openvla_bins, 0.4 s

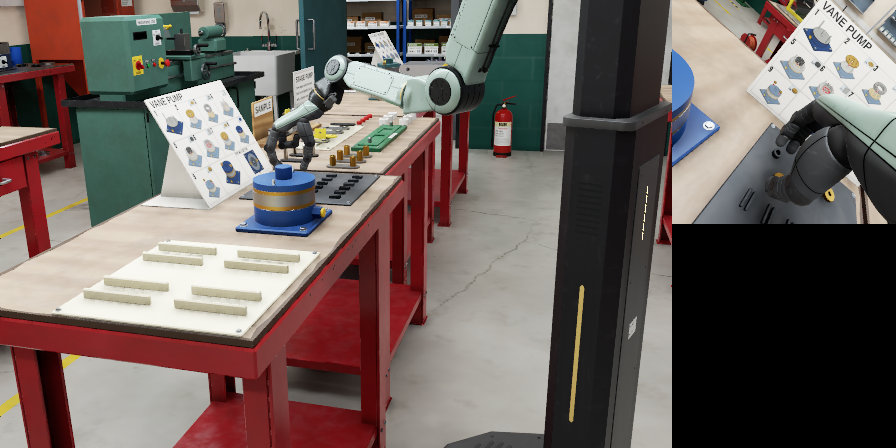R -114 -152 1833, -2 95 30, -99 -7 15, 45, tips 19 24 149, 31 88 150, 8 88 150, -13 49 80. Base. Camera 490, -2 -95 -30

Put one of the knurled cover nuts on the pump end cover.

128 145 160 127 105 121 100 128 128 128 128 128 128 128 128 128 128 128 128 128 128 128
